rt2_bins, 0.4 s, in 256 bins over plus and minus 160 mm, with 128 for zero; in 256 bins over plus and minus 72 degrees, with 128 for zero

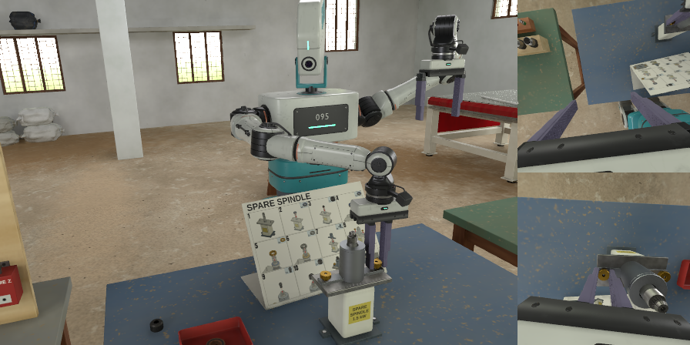R 589 -81 175, 1 0 -100, -12 -99 0, 24. L 341 300 477, 0 0 -100, 0 -100 0, 128. Base. Camera 1348 -641 689, -91 31 -29, 33 94 -4

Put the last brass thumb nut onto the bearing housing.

0 129 129 128 128 128 37 255 128 128 128 128 128 128 0 128 128 128
